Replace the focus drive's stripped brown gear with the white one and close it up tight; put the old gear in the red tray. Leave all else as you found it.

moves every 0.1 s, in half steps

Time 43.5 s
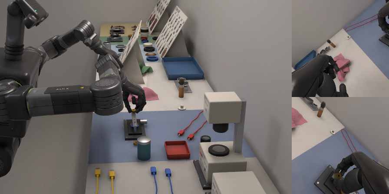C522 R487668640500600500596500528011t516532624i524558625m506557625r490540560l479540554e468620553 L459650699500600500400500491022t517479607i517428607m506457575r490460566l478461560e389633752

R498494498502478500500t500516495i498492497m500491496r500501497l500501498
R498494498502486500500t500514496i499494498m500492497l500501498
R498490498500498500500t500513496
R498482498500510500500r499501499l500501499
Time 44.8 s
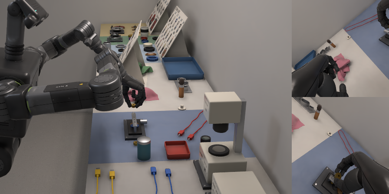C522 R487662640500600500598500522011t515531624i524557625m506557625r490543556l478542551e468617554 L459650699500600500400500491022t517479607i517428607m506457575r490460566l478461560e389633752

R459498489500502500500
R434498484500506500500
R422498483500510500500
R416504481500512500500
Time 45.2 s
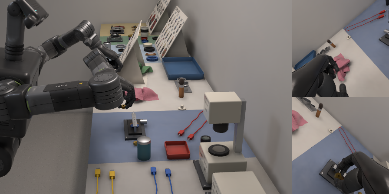C522 R475662637500600500598500517011t515531624i524557625m506557625r490543556l478542551e468616554 L459650699500600500400500491022t517479607i517428607m506457575r490460566l478461560e389633752

R418510483500512500500t500514496m500492496e500486518
R432526484500510500500t500516495m500491496e498482520
R449540488500510500500t500514496e500492522
R471550490500508500500t500513496i498495498m499492496
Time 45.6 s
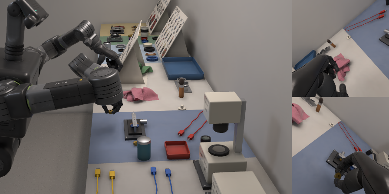C522 R464668635500600500599500511011t515531624i524557625m507557625r490543556l478542551e468614557 L459650699500600500400500491022t517479607i517428607m506457575r490460566l478461560e389634752

R486552495500508500500
R496548496
R498544498498504502500
R498534498
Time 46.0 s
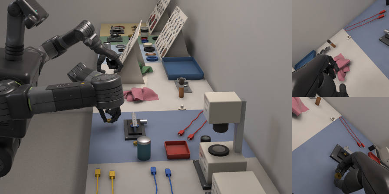C522 R463677634500600500600500507011t515531624i523558625m506557625r490543556l478542551e468618560 L459650699500600500400500491022t517479607i517428607m506457575r490460566l478461560e389634752

R498528498500500500500
R498520498
R498516498
hold
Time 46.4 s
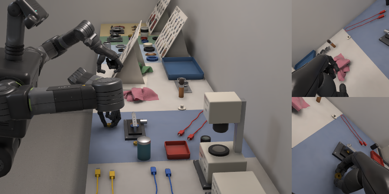C522 R463681634500600500600500508011t515531624i523558625m506557625r490543556l478542551e469621560 L459650699500600500400500491022t517479607i517428607m506457575r490460566l478461560e389634752

hold
hold
R498498498500504500500t499510497i500496499m500494497
R498498498500506500500t500503499i500499500m500498499
Rt500499500i500501500m500501500
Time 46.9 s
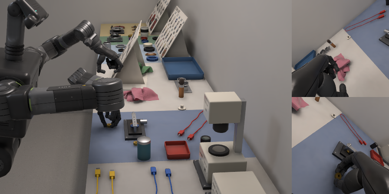C522 R463681634500600500600500505012t515530624i524558625m506558625r490543556l478542551e469621561 L459650699500600500400500491022t517479607i517428607m506457575r490460566l478461560e389634752

Rt500499500i499501500m500501500
Rt500498500i500502500m500502500
Rt500498500i500503500m500502500
R500496498t500495500i500507500m500507500r500499501l500499501
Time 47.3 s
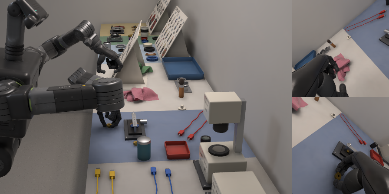C522 R463681634500600500600500505017t515528624i523561625m506560625r490543556l478542551e469621561 L459650699500600500400500491022t517479607i517428607m506457575r490460566l478461560e389634752

R500494498t500489500i500512500m500513500r500500503l501498503
R500482498i500512500m500513500r500499504l501498505
R498468498t500495500r500497504l500500504
R498446498r500497504l500500503
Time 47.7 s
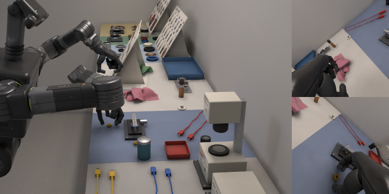C522 R463678634500600500600500505040t515519624i523574625m506574625r490540561l478540556e469620561 L459650699500600500400500491022t517479607i517428607m506457575r490460566l478461560e389634752

R502432496500498500500r500498504e491448493
R523420490r500500502l500500502e486428475
R549422484r500500502e484434459
R578444473500498500500l500500502
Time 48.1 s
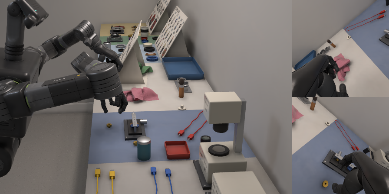C522 R468664633500600500600500506040t515519624i523574625m506574625r490539564l478540558e467609556 L459650699500600500400500491022t517479607i517428607m506457575r490460566l478461560e389633752

R594474468r500500502
R594494468r500501501
R578500473r500501501
R553506481502498498500l501499501
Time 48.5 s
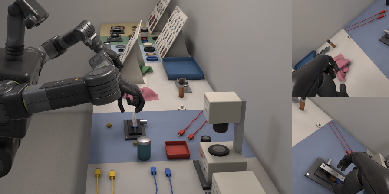C522 R485663627500600500600500507040t515519624i523574625m506574625r490540566l478540559e466609547 L459650699500600500400500491022t517479607i517428607m506457575r490460566l478461560e389634752

R533510489
R515508493
hold
hold
hold
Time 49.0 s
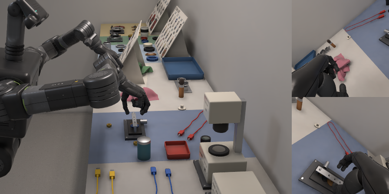C522 R488664627500600500600500508040t515519624i523574625m506574625r490540566l479539560e466611545 L459650699500600500400500491022t517479607i517428607m506457575r490460566l478461560e389634752

R498510498t500503500i500498500m500497500
R498522498t500505500i500495500m500495500
R496530498t500505500m500495500
R496530500500500500500t500505500i500495500m500495500
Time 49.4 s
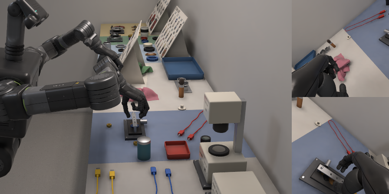C522 R488668627500600500600500507031t515524624i523570625m506569625r490540566l479539560e466613545 L459650699500600500400500491022t517479607i517428607m506457575r490460566l478461560e389634752

R498524500t500504500i500496500m500495500
R498520500t500504500i500496500m500495500
Rt500504500i500495500m500495500
R498502498t500505500i500495500m500495500
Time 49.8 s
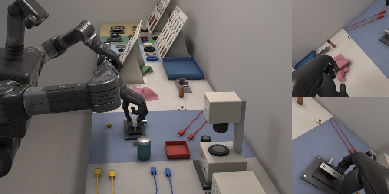C522 R488672627500600500600500508020t515529625i523564625m506563626r490540566l479539560e467615546 L459650699500600500400500491022t517479607i517428607m506457575r490460566l478461560e389634752

Rt500505500i500495500m500495500
Rt500505500i500495500m500495500
Rt500505500i500495500m500494500
Rt500500499i500497500m500500499
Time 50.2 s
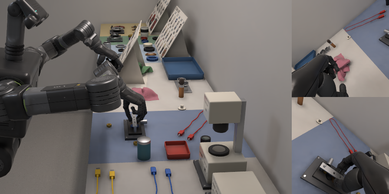C522 R488672627500600500600500508013t515531625i524559626m506559626r490540566l479539560e467615545 L459650699500600500400500491022t517479607i517428607m506457575r490460566l478461560e389634752

Rt500510497i500497499m500496498r500500499l500500499
Rt502519494i499494497m500492496r500500497l500500497
Rt502525491i498490496m499489495l501500497
R498494498t502523492r500500497
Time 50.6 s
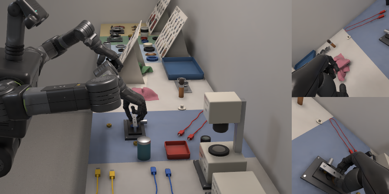C522 R488672627500600500600500507011t515533624i523559625m506559626r490540563l479539557e467615545 L459650699500600500400500491022t517479607i517428607m506457575r490460566l478461560e389634752

Ri498489496m499488494r500500497l501501497
R500492498
R500494498r500500497l500500498
R500492498r500500497l500500498
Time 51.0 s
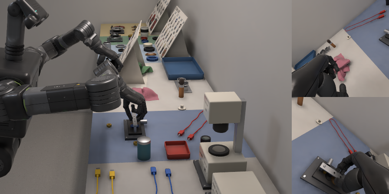C522 R488671627500600500600500508011t515533624i523559625m506559625r490540560l479539554e466615545 L459650699500600500400500491022t517479607i517428607m506457575r490460566l478461560e389634752

R498490498
R498488498
R498482496t503523491r499501498l500501498
R498476496
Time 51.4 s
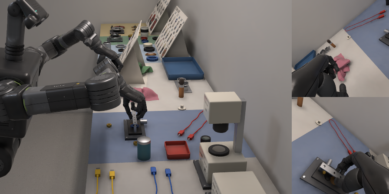C522 R488669627500600500600500507011t515533624i523559625m506559625r490540557l479540552e466614545 L459650699500600500400500491022t517479607i517428607m506457575r490460566l478461560e389634752

R498472498
R498474498r500502499l500501499
R498482498
R500490498
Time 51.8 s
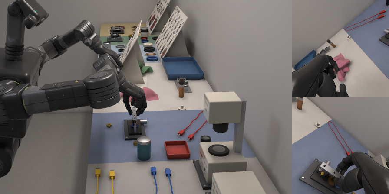C522 R488665627500600500600500508010t515534624i523559625m506559625r490542556l478541551e466611545 L459650699500600500400500491022t517479607i517428607m506457575r490460566l478461560e389634752

hold
hold
R498498498
Rr500498501
hold
Rr500498501
Rr500498501
Rr500498501
Rr500498501
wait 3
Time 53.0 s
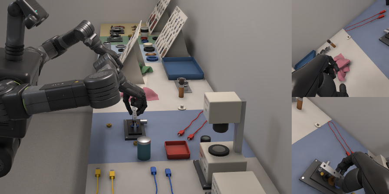C522 R488665627500600500600500507010t515534624i523559625m506559625r490538558l478541551e466611545 L459650699500600500400500491022t517479607i517428607m506457575r490460566l478461560e389634752

hold
R497484488 L505498484t500499499i500501500
R496470474 L509500467e545510490
R494458450 L519500442t500499500
R494458428 L524502426
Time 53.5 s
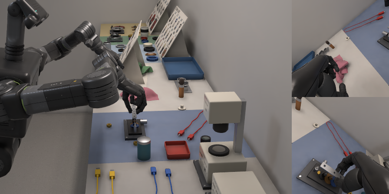C522 R488661623500600500600500507010t515534624i523559625m506559625r490538558l478541551e464609541 L461651694500600500400500490020t517478606i517429607m506457575r490460566l478461560e396635751

R492460406 L532502405500502500500
R489468391 L537504394e624500445
R488478379 L540504384e619472440
R485486377 L540504382e605448439
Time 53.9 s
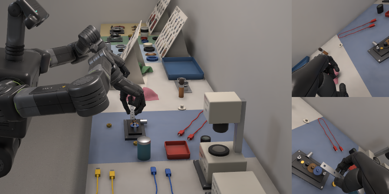C522 R486655604500600500600500508010t515534624i523559625m506559625r490538558l478541551e457608522 L468652676499600500400499491020t517478607i517429607m506457575r490460566l478461560e419636741

R487494375 L540504380e600444429
R485494375 L540504382500502498500e595456416
R487496375 L540506382e587456412
R488496377 L540506382e580466405
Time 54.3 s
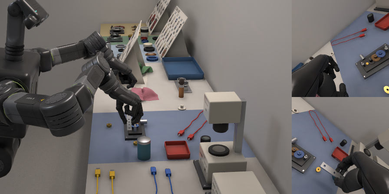C522 R484654581500600500600500507010t515534624i523559625m506559625r490538558l478541551e441613501 L476653654500600500400500492020t517478607i517429607m506457575r490460566l478461560e437627726

R488496379 L542508384e574476399
R488496379 L541516386e566494398
R486496377 L537530394
R487494377 L532542407500502500500
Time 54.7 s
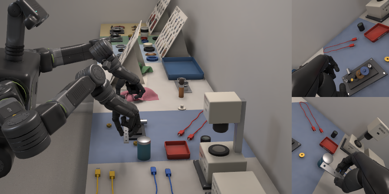C522 R482654557500600501600500508010t515534624i523559625m506559625r490538558l478541551e421620486 L484656632500600500400500492020t517478607i517429607m506457575r490460566l478461560e450624708

R486496379498502502500 L524552426
R488496381 L518552446
R488494379 L510548471
R488494379 L503538490
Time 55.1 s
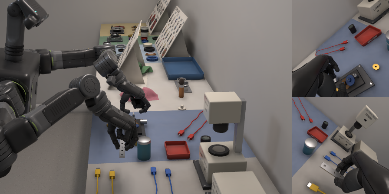C522 R480654535499600500600501507010t515534624i523559625m506559625r490538558l478541551e402626480 L488666621499600501400499493020t517478607i517429607m506457575r490460566l478461560e455629697

R486494387 L500522500
R488496401
R491496420
R493496436e468514499
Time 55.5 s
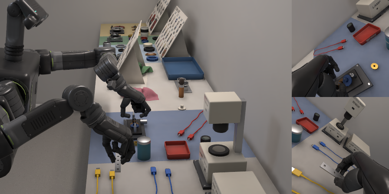C522 R478653515499600500600501507010t515534624i523559625m506559625r490538558l478541551e389630478 L489669620500600500400500493020t517478607i517429607m506457575r490460566l478461560e455631697

R495496464e482512498
R497496484e492508499
Re498502498
hold
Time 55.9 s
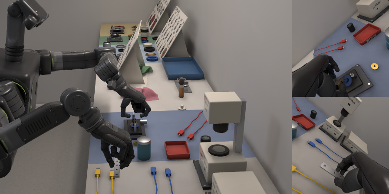C522 R478653510499600500600501507010t515534624i523559625m506559625r490538558l478541551e387631478 L489669620500600500400500493020t517478607i517429607m506457575r490460566l478461560e455631697

R498498504
hold
hold
hold
R499498506 L496498502
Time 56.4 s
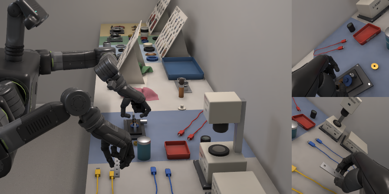C522 R478653510499600500600501507010t515534624i523559625m506559625r490538558l478541551e387631478 L489669620500600500400500493020t517478607i517429607m506457575r490460566l478461560e455631697

L496498504
hold
hold
hold
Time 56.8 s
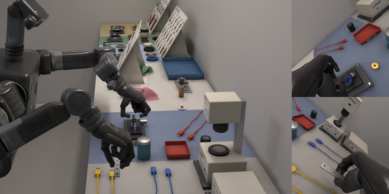C522 R478653511499600500600501507010t515534624i523559625m506559625r490538558l478541551e387631478 L489669621500600500400500493020t517478607i517429607m506457575r490460566l478461560e454631698

L500510500t500496500i500504500
L502522500
L502532500t500496500i500505501
L500530500498498498500i500505500
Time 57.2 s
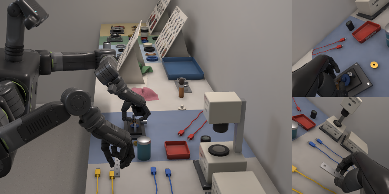C522 R478653511499600500600501507010t515534624i523559625m506559625r490538558l478541551e387631478 L489674620500600500400500493014t517474607i517433608m506457575r490460566l478461560e454633697

L498526502t500498500i500505500e498510500
L498520502t501498500i501505500
Lt501497500i501505500
Lt500497500i501505500
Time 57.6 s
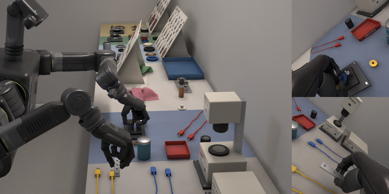C522 R478653511499600500600501507010t515534624i523559625m506559625r490538558l478541551e387631478 L489677620500600500400500492008t518471607i518439608m506457574r490460566l478461560e454635698

Lt500497500i501505500
R498496502 L498498502t499497500i500505500
Lt500496500i500505500
Lt500501500i500505500
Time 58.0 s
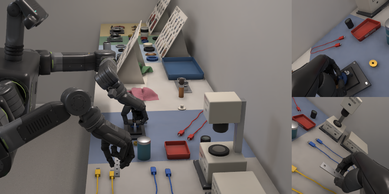C522 R478653511499600500600501507010t515534624i523559625m506559625r490538558l478541551e387631478 L489677620500600500400500492002t517468607i519444608m506457574r490460566l478461560e454635698

Lt500500499i500501499
Lt501497498i501503498m500500499r500500499l501500499
L498496502t501492496i501505496m500500497r500500497l501500497
Lt501492496i501507496
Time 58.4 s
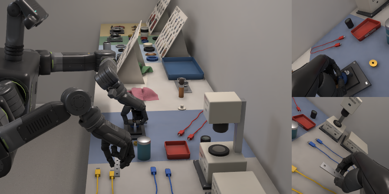C522 R478653511499600500600501507010t515534624i523559625m506559625r490538558l478541551e387631478 L489677621500600500400500492000t518466606i519445608m506457572r490460564l479461558e454635698

L498492502m500500497r500500497l501500497
Lt500493497i502508496m500500497r500500497l501499497
L500492500m500500497r500500497
L500492500m500500497r500500497l500500498
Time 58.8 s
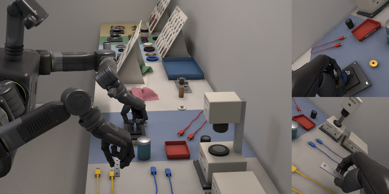C522 R478653511499600500600501507010t515534624i523559625m506559625r490538558l478541551e387631478 L489676621500600500400500492000t518466607i520446608m506457569r490460561l479460554e454635698

L500488500m500500497r500500497l500500498
L500482500
L498474500t500493496m500500497r500499498l500499498
L498468500
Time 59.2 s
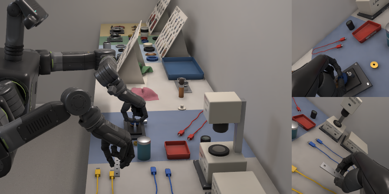C522 R478653511499600500600501507010t515534624i523559625m506559625r490538558l478541551e387631478 L489673621501600500400501492000t518466606i521446608m506456565r490460558l479460552e454634698

L498464502
L498466502i500508495m500499498r499499499l500499499
L498476502
hold
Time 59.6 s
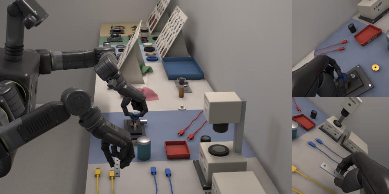C522 R478653511499600500600501507010t515534624i523559625m506559625r490538558l478541551e387631478 L489668621500600499400500492000t518466606i520446608m506456563r490459557l478459551e454631698

Lm500499499r500499499
hold
hold
L497484510
L496474522
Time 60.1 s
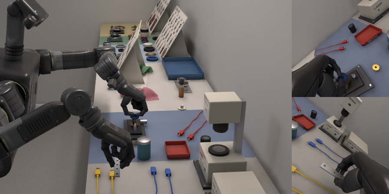C522 R478653511499600500600501507010t515534624i523559625m506559625r490538558l478541551e387631478 L489667621500600500400500492001t518466606i520446608m506455562r490458556l478459551e454631698

L494472549
L492484573e473490564
L492492593
L493496601
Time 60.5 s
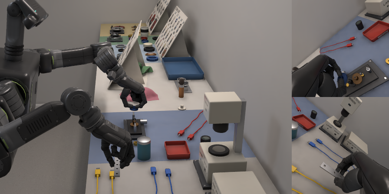C522 R478653511499600500600501507010t515534624i523559625m506559625r490538558l478541551e387631478 L488664635501600499400501492001t518466606i520446608m506455562r490458556l478459551e450629708

L492498599
L492502593
L493510581
L492522573502502502500
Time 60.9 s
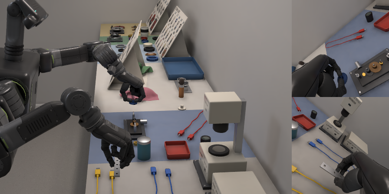C522 R478653511499600500600501507010t515534624i523559625m506559625r490538558l478541551e387631478 L487666651500600499400500492001t518466606i520446608m506455562r490458556l478459551e440631723

L494538553e462516543
L495550535e472520528
L497556516e483524517
L499550508e491526507
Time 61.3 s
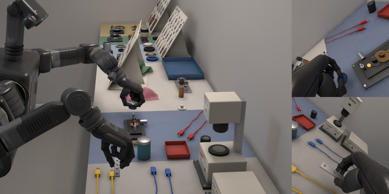C522 R478653511499600500600501507010t515534624i523559625m506559625r490538558l478541551e387631478 L486675657500600500400500493001t518466606i520446608m506455562r490458556l478459551e434635730

L498546502e496522502
L498538500
L498534502
L498526502
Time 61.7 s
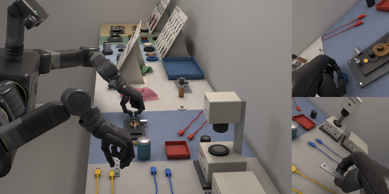C522 R478653511499600500600501507010t515534624i523559625m506559625r490538558l478541551e387631478 L486682657500600500400500493001t518466606i520446608m506455562r490458556l478459551e434638730

L498518502
L498514500
hold
hold
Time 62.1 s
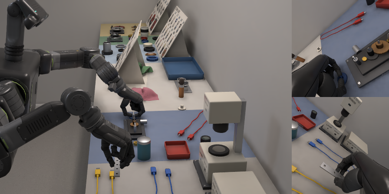C522 R478653511499600500600501507010t515534624i523559625m506559625r490538558l478541551e387631478 L486685657500600500400500493001t518466606i520446608m506455562r490458556l478459551e433640730

hold
L498500502498502500500t501495498i501506496r500499499
L498500502498504500500t500498500i500502499r500499500
Lt500501500i500499500r500501500
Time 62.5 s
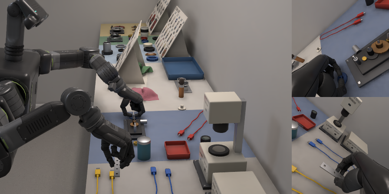C522 R478653511499600500600501507010t515534624i523559625m506559625r490538558l478541551e387631478 L486685657500600500400500494001t518466607i520445608m506455562r490457556l478459551e433640730

Lt500501500i500499500r500501500
L498498502t500502499i500498500
L498496502t500503500i500498500
L498486502t499506501i499492500m500501502r500500502l500501501
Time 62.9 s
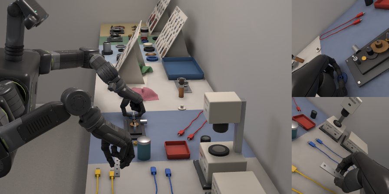C522 R478653511499600500600501507010t515534624i523559625m506559625r490538558l478541551e387631478 L486685657499600500400499495006t518469607i520443608m506455562r490458556l478459551e433640730

L498470502t499510500i498486499m500501505r500501504l501502503
L498450502t499509499i498487499m500501506l500501505
L498432498t499505499m500500506r500501506l500501503
L499416486t499500500i499497500m500500506l500500502e521456484
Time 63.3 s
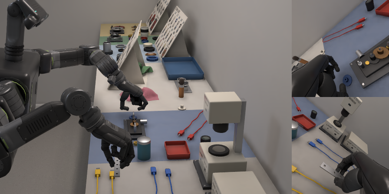C522 R478653511499600500600501507010t515534624i523559625m506559625r490538558l478541551e387631478 L486675657500600499400500495021t517479606i518429607m506456570r490460562l478461555e433637730

L501412466m500501505r500500504l500500502e535450467
L504432433500498500500r500500502
L506460405m500500502r500500502
L505486389500498500500l501500502
